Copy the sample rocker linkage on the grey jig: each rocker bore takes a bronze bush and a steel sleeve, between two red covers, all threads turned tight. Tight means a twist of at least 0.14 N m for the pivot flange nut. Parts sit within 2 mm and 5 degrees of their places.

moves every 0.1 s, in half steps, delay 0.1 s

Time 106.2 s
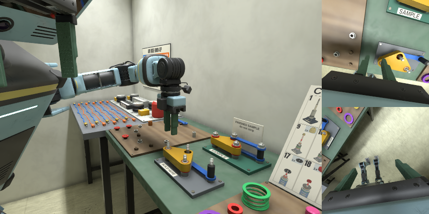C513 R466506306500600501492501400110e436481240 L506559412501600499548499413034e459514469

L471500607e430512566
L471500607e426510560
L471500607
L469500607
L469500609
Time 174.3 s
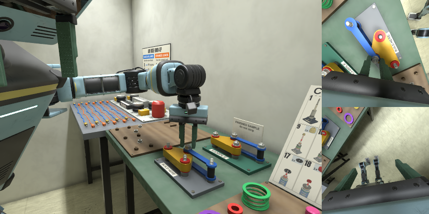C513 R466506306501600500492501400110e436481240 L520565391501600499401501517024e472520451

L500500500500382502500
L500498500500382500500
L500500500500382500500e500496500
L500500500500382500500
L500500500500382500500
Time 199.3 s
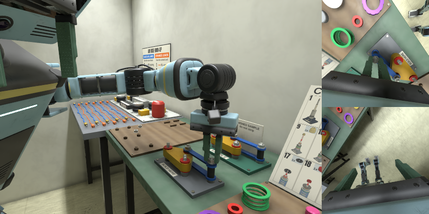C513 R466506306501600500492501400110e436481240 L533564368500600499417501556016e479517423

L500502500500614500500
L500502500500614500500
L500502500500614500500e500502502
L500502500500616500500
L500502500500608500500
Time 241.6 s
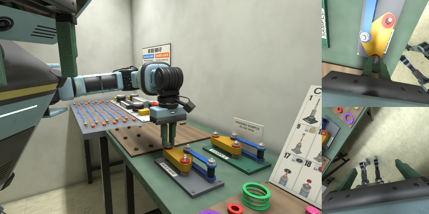C513 R466506306501600500492501400110e436481240 L505567398500600500409500458016e464518464

L500500500500618500500
L500500500500616500500
L500500500500618500500e500502500
L500500500500618500500
L500500500500620500500
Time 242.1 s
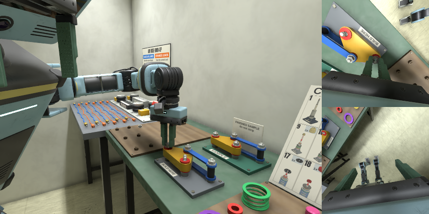C513 R466506306500600500492501400110e436481240 L505567398501600500422501563016e465520464

L500500500500620500500e500498500
L500500500500618500500
L500500500500616500500
L500500500500616500500
L500500500500618500500e500500500
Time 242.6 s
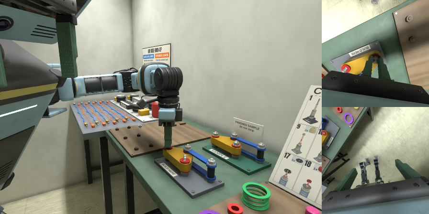C513 R466506306500600501492501400110e436481240 L505567398501600500522500597016e464520464

L500500500500612500500
L500500500500568500500
L500500500500524500500
hold
hold
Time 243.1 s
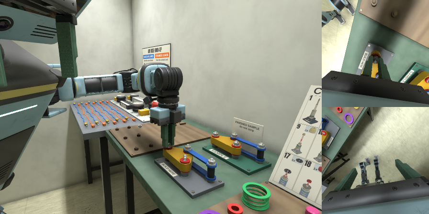C513 R466506306500600500492501400110e436481240 L505567398501600499576500564016e464521464

L500500500500450500510
L500500500500402500508e500494500
L500500500500384500500
L500500500500382500500
L500500500500382500500e500496500
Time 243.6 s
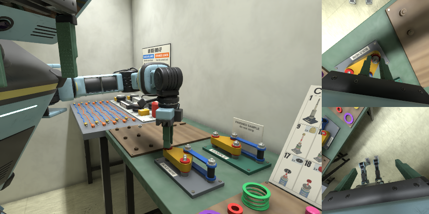C513 R466506306500600500492501400110e436481240 L505567398501600500518500598024e464520464

L500500500500382500500
L500500500500382500500e500496500
L500500500500382500500
L500500500500382500500e500496500
L500500500500382500500
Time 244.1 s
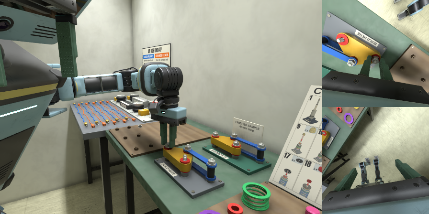C513 R466506306501600500492501400110e436481240 L505567398501600500420501559024e464520464

L500500500500382500500e500496500
L500500502500382500500
L500500502500382500500e498492502
L500500500500384500500
L500500498500382500500
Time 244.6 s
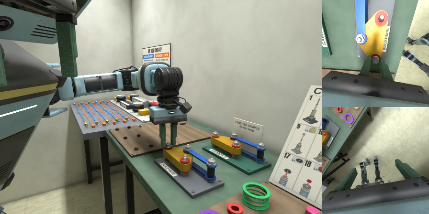C513 R466506306501600500492501400110e436481240 L505567398501600500411501454024e464519464

L498502500500382502500e500496500
L500500500500382500500
L500498500500382500500
L500498500500382500500e500498500
L500500500500382500500
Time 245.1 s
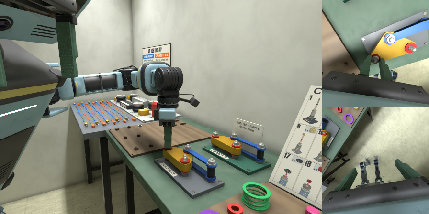C513 R466506306500600501492501400110e436481240 L504567398500600500502500400024e464518464

L500500500500382500500e498490502
L500500500500382500500
L500500500500382498500
L500502500500398500492
L500500500500480500500e500496500
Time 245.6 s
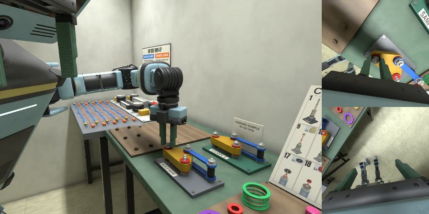C513 R466506306500600500492501400110e436481240 L504567398501600499590499456024e464517464

L500500500500570500492
L500500500500610500500
L500500500500618500500e500500500
L500500500500618500493
L500500500500618500500
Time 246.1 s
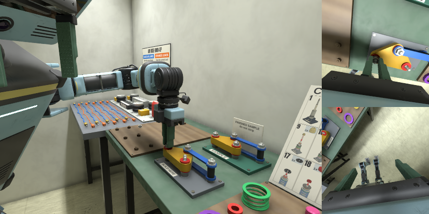C513 R466506306501600501492501400110e436481240 L505567398501600499540499408017e464517464

L500500500500618500500
L500500500500618500500e500500500
L500500500500618500500
L500500500500618500500
L500500500500618500500e500502500
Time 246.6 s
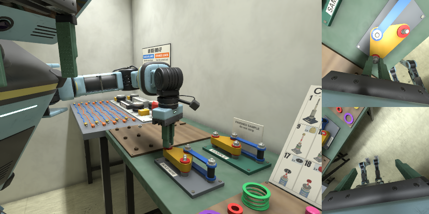C513 R466506306500600500492501400110e436481240 L505567398500600500436500424016e464518464

L500500500500618500500
L500500500500618500500
L500500500500618500500e500502500
L500500500500616500500
L500500500500618500500
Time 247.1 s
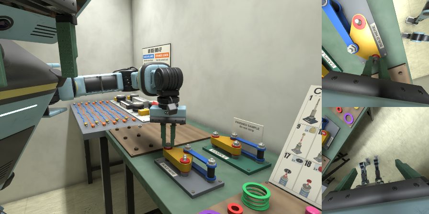C513 R466506306500600500492501400110e436481240 L505567398501600500403501524016e464519464

L500500500500618500500e500498500
L500500500500618500500
L500500500500618500500
L500500500500618500500
L500500500500618500500e500498500
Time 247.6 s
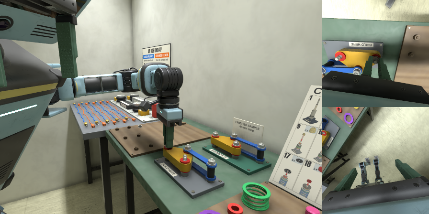C513 R466506306500600501492501400110e436481240 L505567398501600500479500598016e464520464

L500500500500618500500
L500500500500618500500
L500500500500610500500
L500500500500568500500e500496500
L500500500500524500500
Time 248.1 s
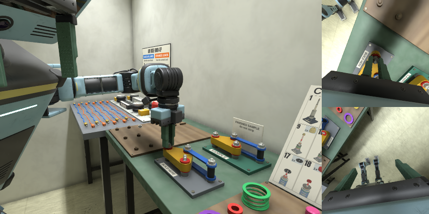C513 R466506306500600500492501400110e436481240 L505567398501600500574500568016e465521464

hold
hold
L500500500500452500510
L500500500500404500508
L500500500500388500500e500496500
